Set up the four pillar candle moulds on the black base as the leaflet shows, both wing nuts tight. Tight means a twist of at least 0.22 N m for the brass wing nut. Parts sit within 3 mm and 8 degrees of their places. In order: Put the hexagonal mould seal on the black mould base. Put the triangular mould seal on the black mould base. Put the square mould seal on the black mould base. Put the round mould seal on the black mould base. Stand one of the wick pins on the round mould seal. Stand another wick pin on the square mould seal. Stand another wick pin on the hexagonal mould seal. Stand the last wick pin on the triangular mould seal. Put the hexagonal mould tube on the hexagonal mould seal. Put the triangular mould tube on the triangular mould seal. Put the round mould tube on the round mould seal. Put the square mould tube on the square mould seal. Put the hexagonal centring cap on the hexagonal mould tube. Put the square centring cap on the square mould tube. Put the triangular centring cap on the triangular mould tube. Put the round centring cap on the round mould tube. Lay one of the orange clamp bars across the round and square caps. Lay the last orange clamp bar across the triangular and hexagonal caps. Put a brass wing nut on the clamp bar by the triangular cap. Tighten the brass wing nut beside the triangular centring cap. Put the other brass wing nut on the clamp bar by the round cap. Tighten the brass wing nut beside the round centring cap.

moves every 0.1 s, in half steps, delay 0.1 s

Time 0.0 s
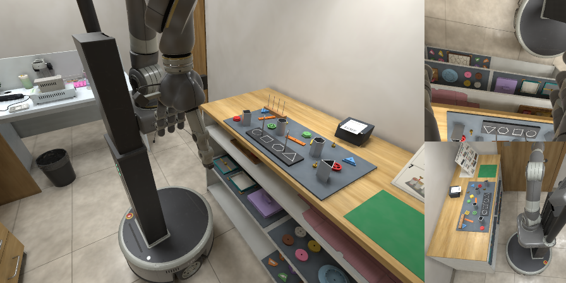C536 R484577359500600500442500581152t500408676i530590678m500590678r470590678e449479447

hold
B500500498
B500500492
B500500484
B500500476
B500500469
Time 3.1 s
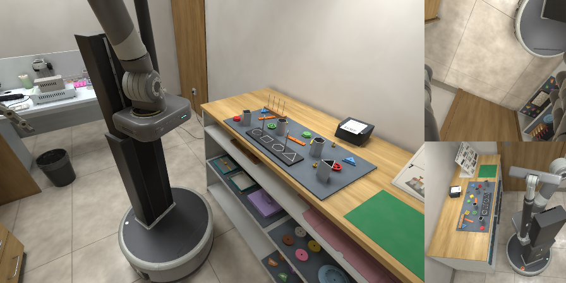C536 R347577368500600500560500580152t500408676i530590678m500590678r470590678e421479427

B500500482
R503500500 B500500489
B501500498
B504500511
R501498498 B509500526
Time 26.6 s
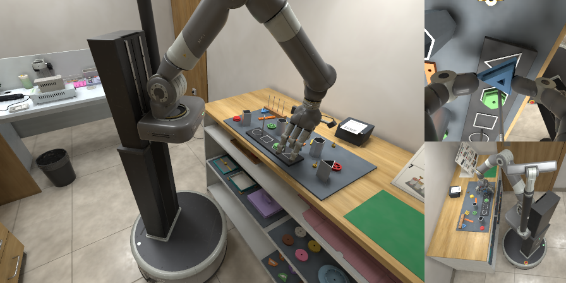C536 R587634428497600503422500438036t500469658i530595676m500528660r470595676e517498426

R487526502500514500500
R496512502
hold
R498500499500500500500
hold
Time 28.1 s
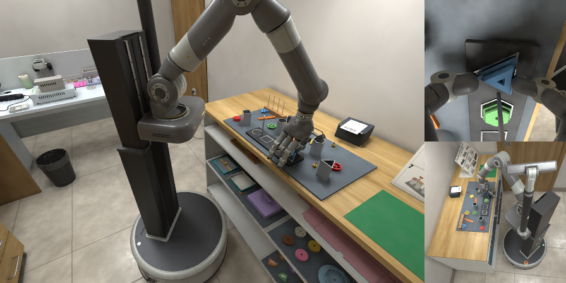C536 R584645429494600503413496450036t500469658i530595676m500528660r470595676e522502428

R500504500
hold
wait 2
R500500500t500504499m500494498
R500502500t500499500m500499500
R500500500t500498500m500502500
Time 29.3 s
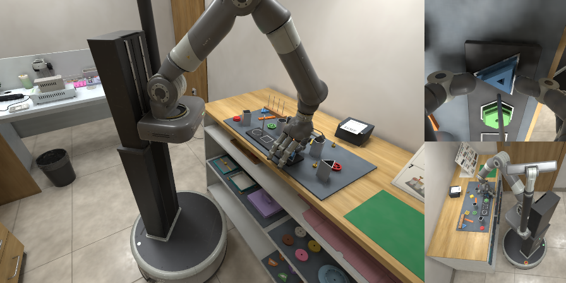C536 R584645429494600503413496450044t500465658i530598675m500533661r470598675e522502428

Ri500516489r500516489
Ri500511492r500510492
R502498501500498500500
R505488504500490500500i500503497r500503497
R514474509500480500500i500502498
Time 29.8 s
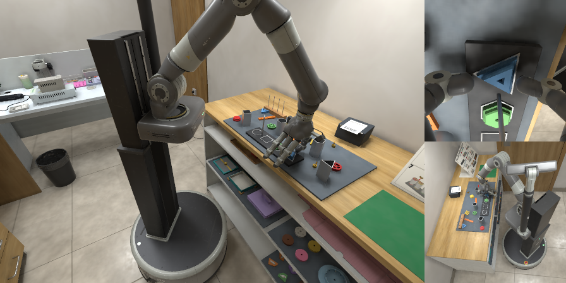C536 R584645430494600503414496449048t500463658i530623659m500535661r470622659e522502428

R525450516500462500500i500503497
R538432527498442499500i500504496e486486498
R550430534500424497500
R554442538501412498500i500504496
R559466542500408500500i500503497
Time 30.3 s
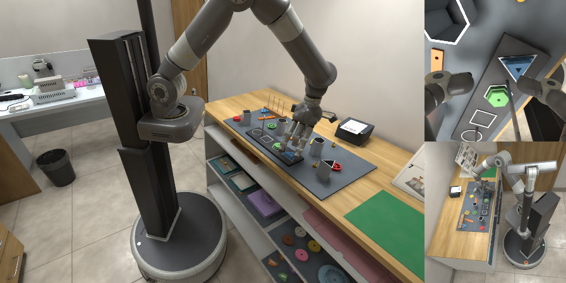C536 R592631435495600500445497417048t500463658i530622660m500535661r470624657e519499428

R562486542500406497500
R562498542500404497500
R560504540501406498500
R557518541503408497500e542546488
R554534538503412497500i500503497e543554486
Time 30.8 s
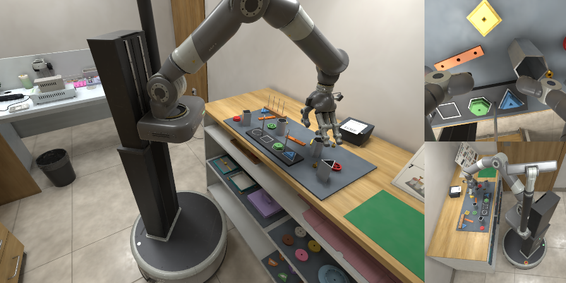C536 R609626447498600497533497406048t500463658i530621660m500535661r470624657e528507429

R548552530503426497500
R538564527503442500500
R523554517501462498500i500503497
R512536508501480498500
R503516503i500503497
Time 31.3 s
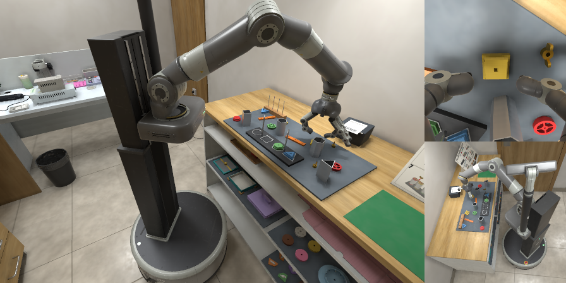C536 R621640455500600498583499444048t500463658i530620661m500535661r470624657e539522427

Ri500503497
R500500500500500497500i500503497
R498498499i500507494
hold
Rt500504500m500496500
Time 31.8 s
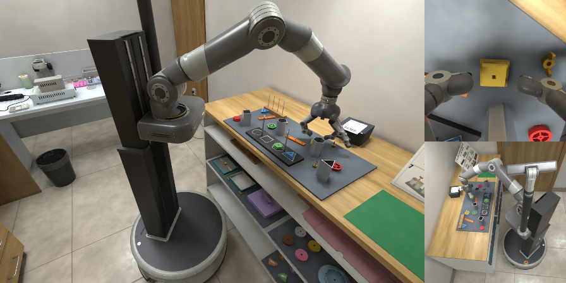C536 R621642455501600499585498447048t500463658i530618663m500535661r470624657e540523427

R500502500m500495500
R500504500
R498508496t500504500m500497500
R497510495502502501500t500504499i500499501m500497499r500499501
R498512496t500501499i500499500m500499499r500501500
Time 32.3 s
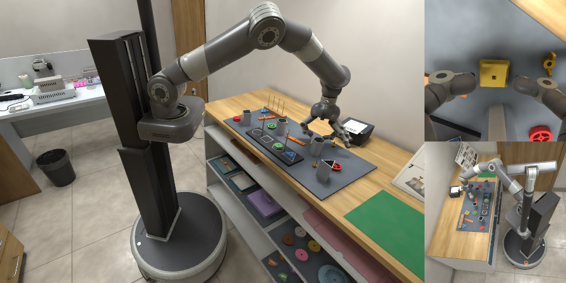C536 R621643455502600499585498447039t500467658i530625657m500530660r470624657e540524427

R498514499t500501500m500499500
R500514500i500502498
R500512500
R498508499
hold
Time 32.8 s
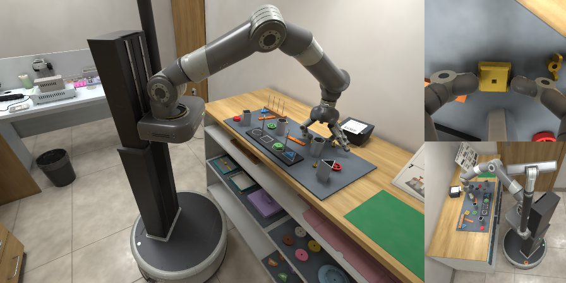C536 R621646454501600499584499446036t500469658i530622660m500528660r470624658e541526426

R500498500
hold
hold
hold
R500502500t500505500i500502498m500495500r500501499
R500506500
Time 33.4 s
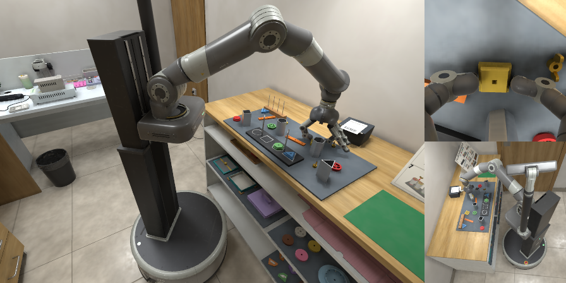C536 R621647454501600499584499446035t500469658i530623659m500528660r470624658e541526426

R500504500m500495500
R500498500t500503500m500495500
Rt500498500m500499500
Rt500500498i500501499m500496498r500501499
Rt500503497i500498502m500493496r500497502
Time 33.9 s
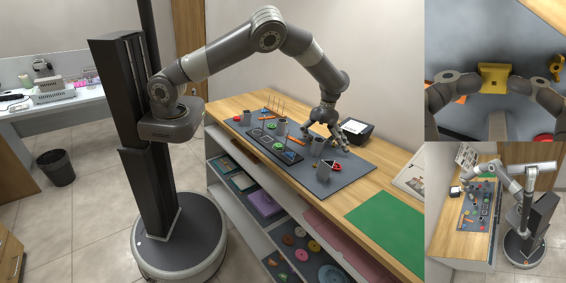C536 R621647454501600499584499446027t500473659i530622659m500523661r470623659e541526426

Rt500507497i500494505m500490495r500493506
Rt500504499i500493506m500494498r500493506
R500490500t500503500m500497500r500496503
R498478499t500501502i500508492m500501504r500509492
R493456499500506500500t500503501i500510491m500499503
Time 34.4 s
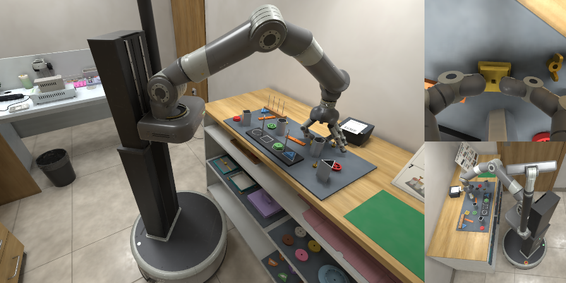C536 R621645454501600499584499446014t500477657i530614666m500514657r470614666e541525427

R492460501500508500500t500505501m500498502
Rt500506500m500496500
R500500500500502500500t500505500m500495500
Rt500505500m500495500
Rt500504500m500495500
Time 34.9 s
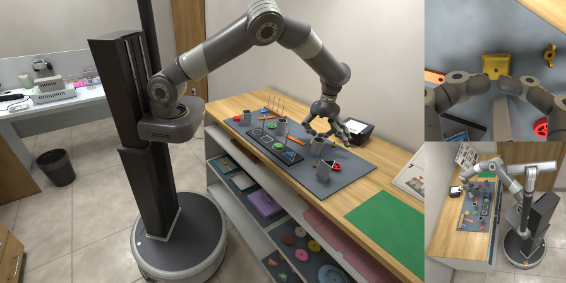C536 R620640454501600499582498443004t500484658i530624657m500511660r470624657e538521427

Rt500497500m500507500
R503502500500498500500t500487501m500517500
R503506500502496501500t500480501m500523500
R503508500500494503500
R503510500500496503500
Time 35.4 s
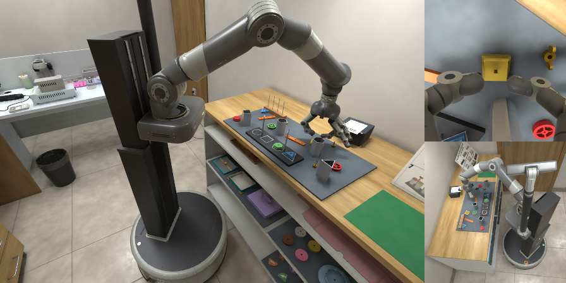C536 R620640454501600500583499445031t500472659i530624657m500527660r470624657e538522427

R500508500
R500504500500498500500
Rt500500499
hold
R500502500
R500510500
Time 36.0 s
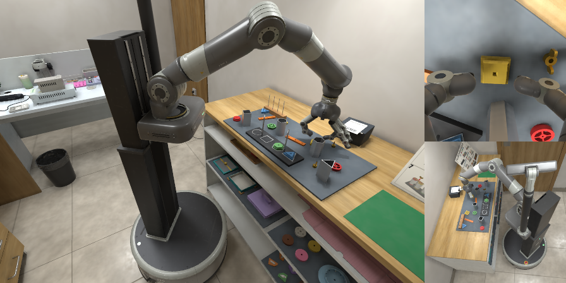C536 R620642455500600500585500447043t500466658i530624657m500532660r470624657e540523427

R502522501
R502526501
R502526501
R500520500
R500514500
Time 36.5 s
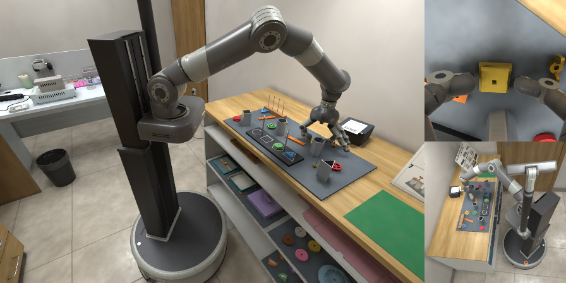C536 R621647455500600500584500446043t500466657i530624657m500532660r470624657e541526427

hold
hold
hold
R500502500t500505500m500496500
R500504500t500506500m500495500
Rm500495500
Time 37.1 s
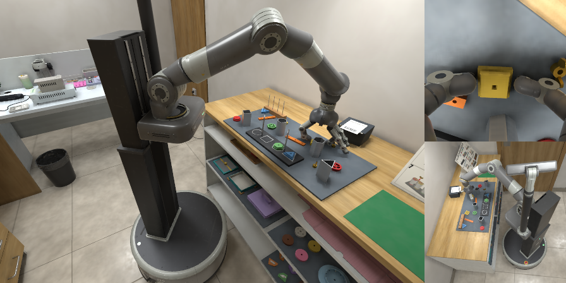C536 R621649455500600500584500446041t500467657i530624657m500531660r470624657e542527427

Rt500504500m500495500
Rt500499500m500498499
Rt500501499i500497503m500495498r500496503
Ri500496504r500493506
Rt500503499i500494505m500495499
R500498500i500493506r500494505
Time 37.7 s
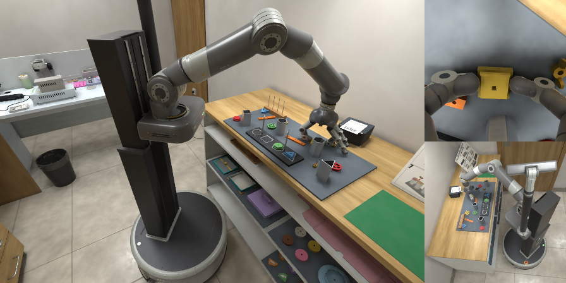C536 R621649455500600500584500446033t500470658i530622659m500527659r470621660e542527427

R500490500i500494505r500495504
R497476500500502500500t500504498i500495504m500495498r500495503
R494452500500506500500t500505498i500497502m500494498r500495503
R489430501500514500500i500498501m500493497r500495503
R472414502500530500500t500506498i500497502m500492497r500495503
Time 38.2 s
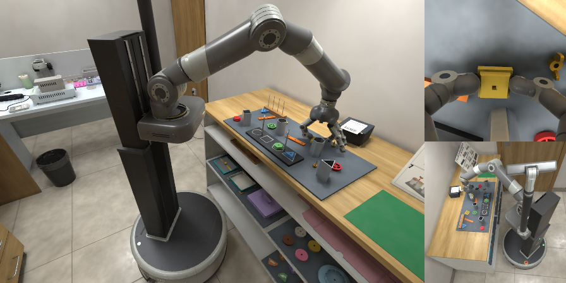C536 R620644455500600500583500445033t500470658i530614666m500526660r470612666e540524427

R455406504499546502500i500495503m500491497r500495504e446428504
R438402505499564504500t500507497i500494504m500490496r500495503
R428408505499578504500i500494504m500489496r500495503
R421424507499584504500t500508497i500493504m500488495r500495503
R418444507500586503500r500495503
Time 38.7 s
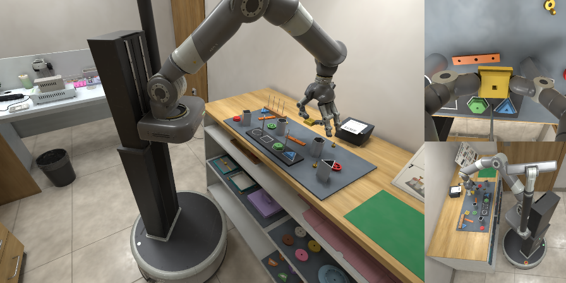C536 R607619456499600499546500411032t500471658i530607670m500526660r470605671e524503430

R417468506499588504500t500509496i500495503m500487494r500494503
R417488506500588506500i500494503
R420504505502588504500r500496502
R420514505502586504500e452472514
R421534507500582503500i500497501r500497501e463480510
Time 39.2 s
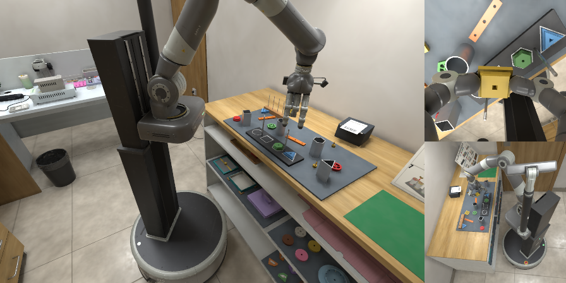C536 R584611458497600501464500407032t500471658i530598675m500526660r470598675e505489437

R427556506500578503500
R439578504502564504500
R456588502500548503500
R473586501500528500500
R486576501500512500500
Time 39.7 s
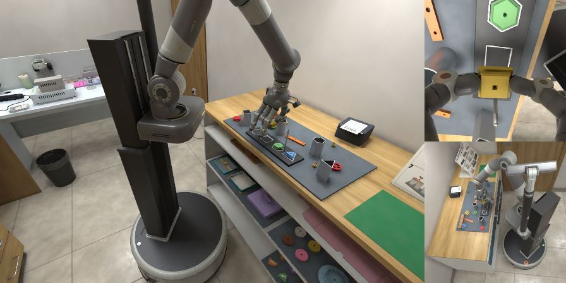C536 R566628459497600504414499449032t500471658i530595676m500526660r470595676e503487440

R494552500500504500500
R498530499
R500512500
hold
hold
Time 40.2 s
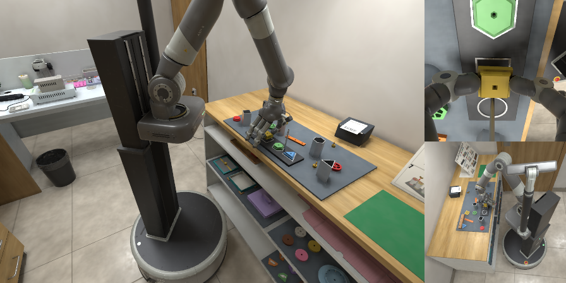C536 R564641459497600504411499454032t500471658i530595676m500526660r470595676e511492441

R500500500
hold
R502504501503500500500
R502508501
R500512500503500500500
R500514500
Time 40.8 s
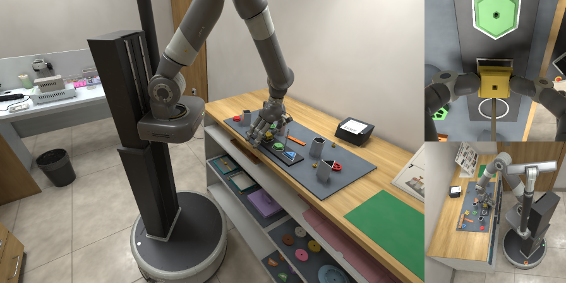C536 R565642459497600506411500454032t500471658i530595676m500526660r470595676e511492440

R500512500
R501508498
R500506500
R500506500
hold
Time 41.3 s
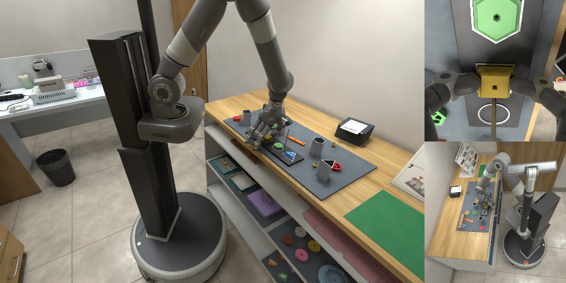C536 R565645459497600506411501454032t500471658i530595676m500526660r470595676e514494440

hold
hold
R500502500t500505498m500493498
Rt500499500m500499500
R500500500t500498500m500501500
Rt500497500m500503500
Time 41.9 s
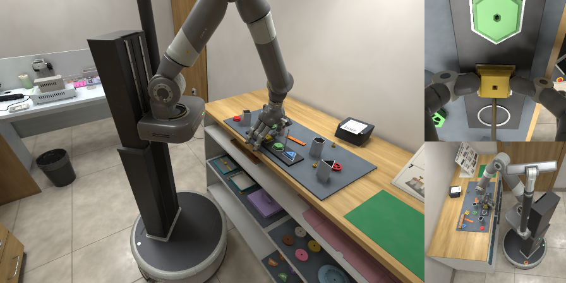C536 R565646459497600506411501454033t500470658i530595676m500526661r470595676e514494440

R500498500t500496500m500505500
R500496500i500512494r500512494
Ri500520489r500517491
Rt500499500i500520488r500517490
Ri500515489r500516489
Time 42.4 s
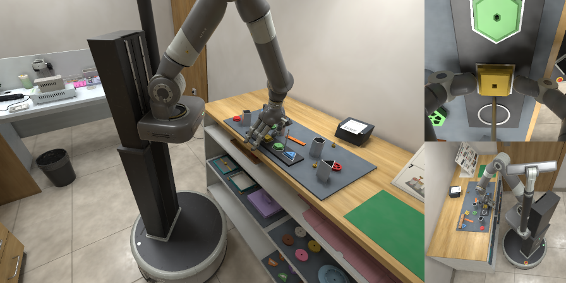C536 R565645459497600506411501454041t500467658i530610668m500531661r470608669e514494440

Ri500510492r500513490
R500498500i500507494r500510493
R500490500
R500476500i500502498r500503498
R497452503
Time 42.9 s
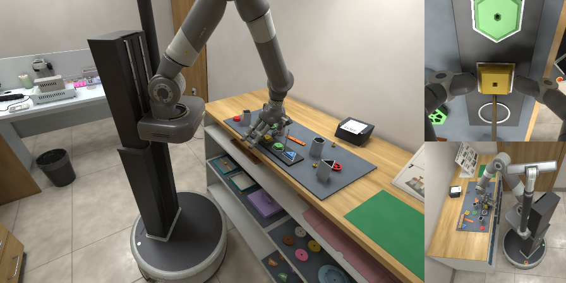C536 R565644459497600506411501454042t500466658i530624658m500531661r470624658e513494440

R494432508500496500500e450470497
R484430525499492502500
R474442546497488500500
R462464573497480500500
R449482591497474500500
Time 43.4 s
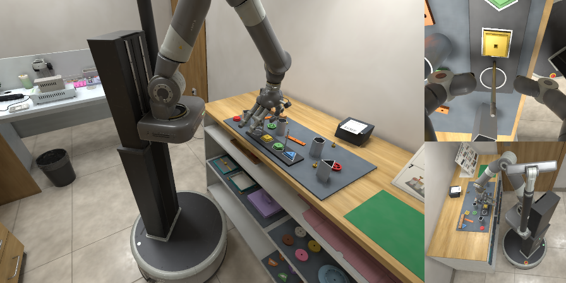C536 R561627467498600505415501448042t500466658i530624657m500531661r470625657e500486442

R443494601498472499500
R441498607498472499500
R441500607497470497500
R441506607497470497500
R443520601498472499500
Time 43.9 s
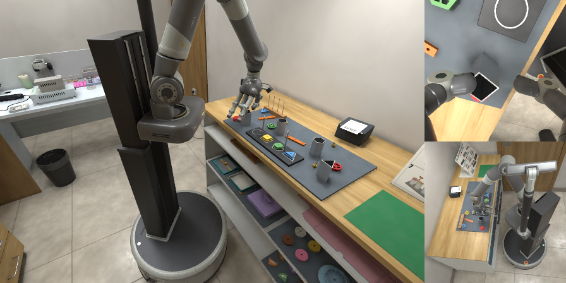C536 R545626496499600501433500426042t500466658i530624657m500531661r470625657e494484452

R451536589500476500500
R463554568501480498500
R473562548501486498500e524526562
R485550527e512520554
R494530510501498498500e505512531
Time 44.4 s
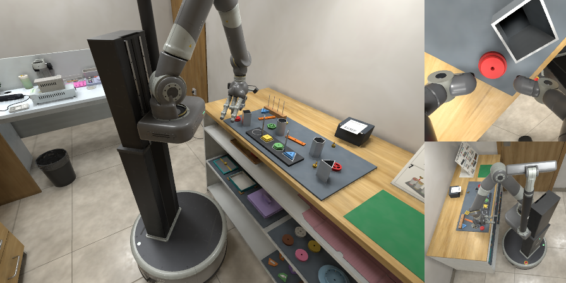C536 R533639515499600500448500415042t500466658i530624657m500531661r470625657e500489467

R500514497
R501504496
hold
hold
R498512499t500497500m500503500
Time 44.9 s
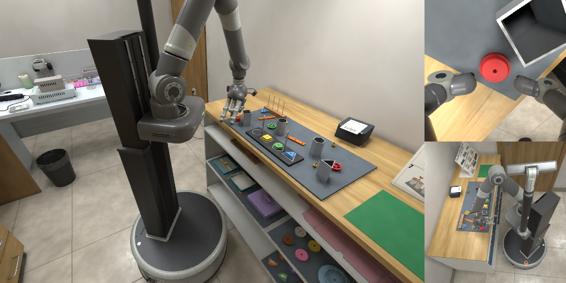C536 R533642516500600500448500415042t500466658i530624657m500531661r470625657e501491471

R497524500e506512521
R497526500m500503500e505512525
R500522500e506512521
R500518497e504510517
R500514500e501508514
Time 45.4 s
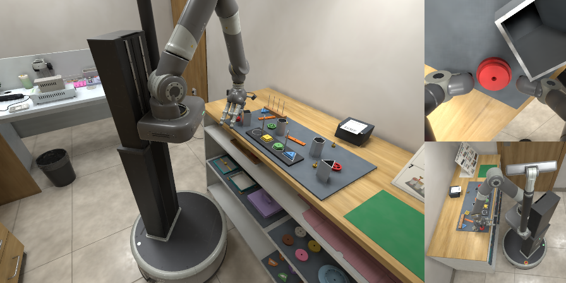C536 R533648516500600500448500415048t500464658i530624657m500535661r470625657e502493475

hold
R500502500
hold
hold
R500502500t500503500m500496499
R500504500t500504500m500495499
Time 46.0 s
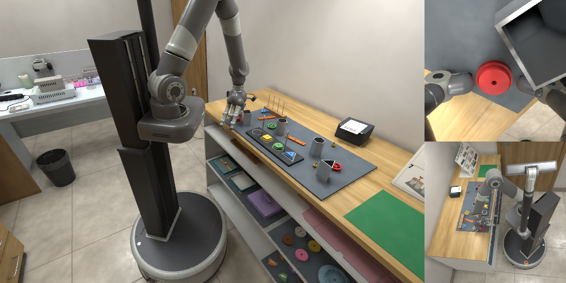C536 R533649516500600500448500415048t500464658i530624657m500535661r470625657e502494477

Re492502512
R500498500t500505500m500495500
Rt500506500m500495500
Rm500495500
Rt500502499i500499501m500497499
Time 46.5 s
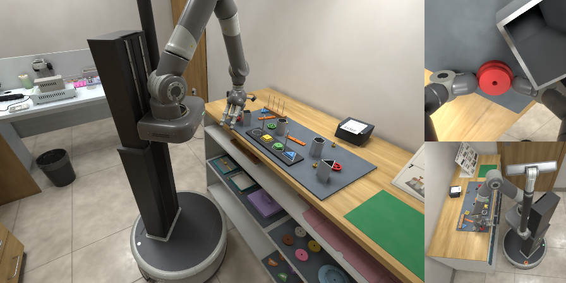C536 R533649516500600500448500415037t500468658i530624657m500529660r470625657e501494478

Rt500502498i500495505m500495498r500497503
Ri500493506r500495504
R500492500i500493506r500494505
R500478500r500495504e479488498
R500454500t500504498i500496503m500495498r500493505e460476492
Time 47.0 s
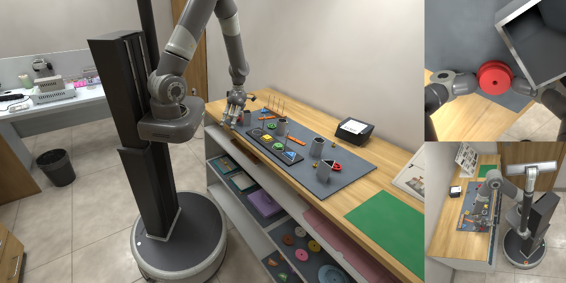C536 R533649516500600500448500415037t500468658i530618663m500528660r470620661e501494478

R500434500t500505498i500496503m500494498r500493505e447468482
R500422497i500496503m500493498r500492505
R502420494497500500500t500506498i500495504m500492497r500492505
R510436482497502500500i500495504m500491497r500492505
R520458467498504499500i500496502m500490496r500492505
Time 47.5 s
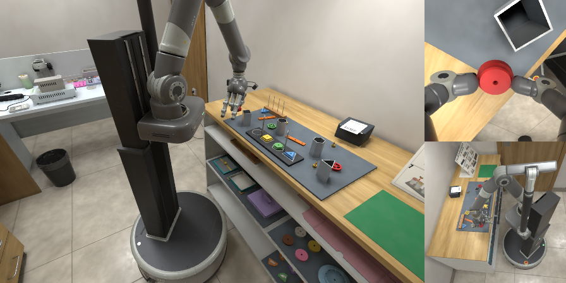C536 R533631515500600500448500415037t500469658i530612667m500529660r470609668e488486471

R533480442498506499500t500507497i500499501m500489496r500492505
R545492422498510499500i500498501r500493504
R551500412497512497500i500495503
R554508405497512497500i500496502r500497501
R552524408497512497500i500496502
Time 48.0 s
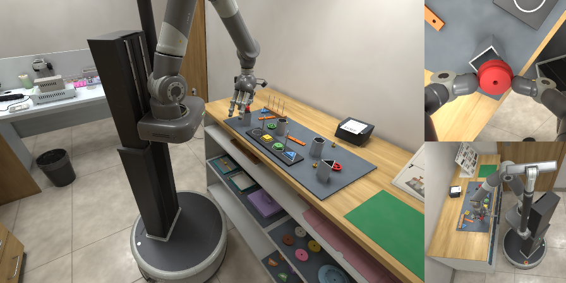C536 R543625498502600499442500419036t500469658i530607671m500529660r470598675e486483463

R547540417497512497500i500496502r500498501
R536554436497508497500i500495502r500498501
R523560457497506497500
R512548476i500496502
R505530491i500495502
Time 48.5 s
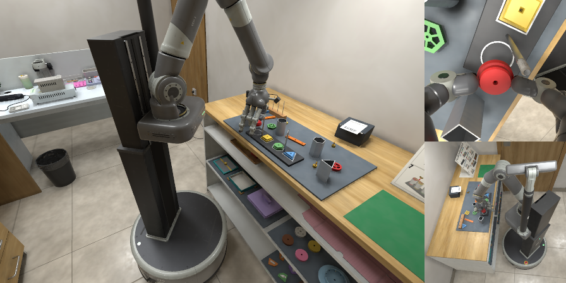C536 R554637478503600497435500424036t500469658i530599674m500529660r470595676e498487463

R501512498
hold
R499500502
hold
hold
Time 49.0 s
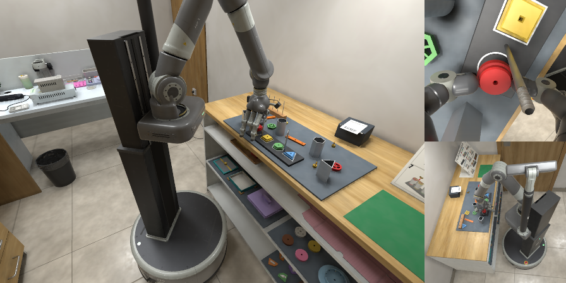C536 R555641477504600496434500425036t500469658i530594676m500529660r470595676e501489464

R500506500499500502500
R498512499495500503500
R500514500
R500514500
R498512499
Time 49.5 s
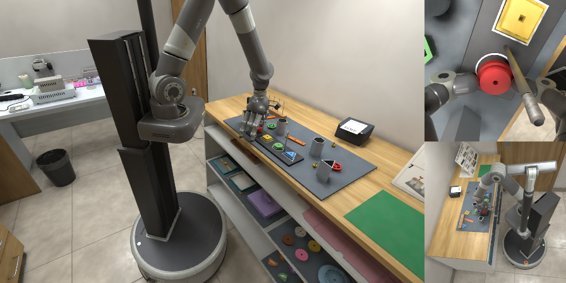C536 R555643477502600494434497425036t500469658i530594676m500529660r470595676e503491466

R498510499
R499508502
R500506500
R500502500
hold
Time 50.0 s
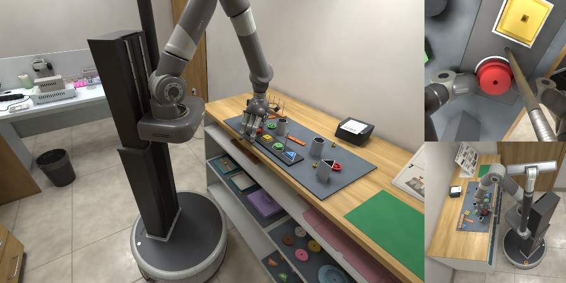C536 R555646477502600494434497425036t500469658i530594676m500529660r470595676e504492467

hold
hold
R500502500t500503499m500495498
Rt500501500m500499500
Rt500498500m500502500
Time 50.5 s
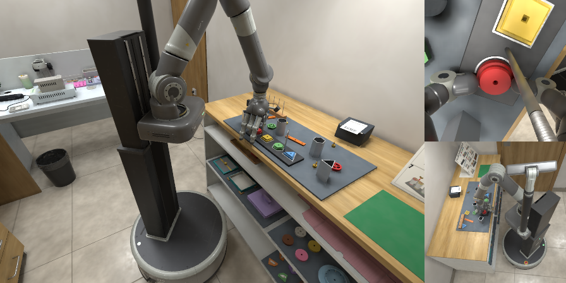C536 R555646477503600494434497425036t500469658i530594676m500529660r470595676e505492467

R500498500t500497500m500503500
Rt500495500m500505500
R500496500t500495500i500510495m500505500r500510495
Ri500517491r500517491
Ri500517490r500519489
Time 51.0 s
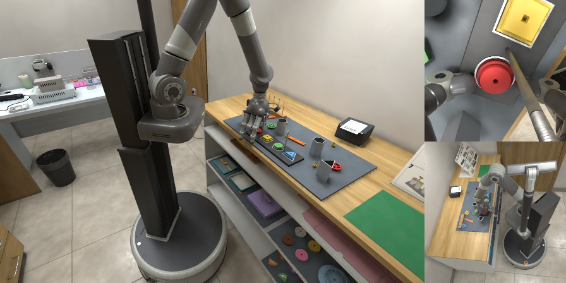C536 R555646477502600494434497425045t500465658i530596675m500533660r470597675e504492467

Ri500516489r500515490
Ri500513491r500509493
R500498500i500509493r500506495
R498488499i500506495r500505496
R500474500
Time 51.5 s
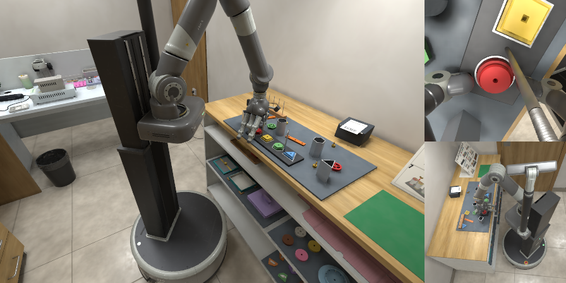C536 R555645477502600494434497425049t500463658i530622659m500535660r470618663e504492467

R505448507i500503497r500505496
R510426516500498503500r500503497
R522410537500494503500
R536406559500488503500i500503497r500503497
R548424583499484504500i500503497
